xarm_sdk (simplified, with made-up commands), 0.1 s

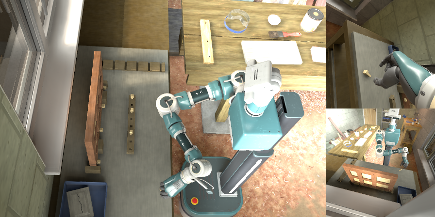R 380 238 101, 27 -25 -93, 71 70 2, 25, tips 15 19 125, 15 76 126, 6 44 74, -10 40 66, -21 39 60. Base. Camera 559 686 1615, -10 -49 -86, -99 3 10
arm.set_servo_cartesian([379.8, 238.2, 101.3, 178.7, 21.8, 133.9])
arm.set_gripper_position(225)
arm.move_thumb(14.9, 19.1, 124.6)
arm.move_index(15.1, 75.6, 125.9)
arm.move_middle(6.0, 43.6, 74.4)
arm.move_ring(-9.5, 39.7, 65.8)
arm.move_little(-21.2, 38.7, 60.2)
base.move(0.0, 0.0, 0.0)

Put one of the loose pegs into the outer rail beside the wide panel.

arm.set_servo_cartesian([377.2, 239.0, 71.6, 180.1, 21.5, 134.7])
arm.set_gripper_position(224)
arm.move_thumb(14.8, 19.3, 124.6)
arm.move_index(14.9, 75.8, 126.0)
arm.move_middle(5.9, 43.1, 74.1)
arm.move_ring(-9.6, 39.7, 65.5)
arm.move_little(-21.0, 38.8, 60.1)
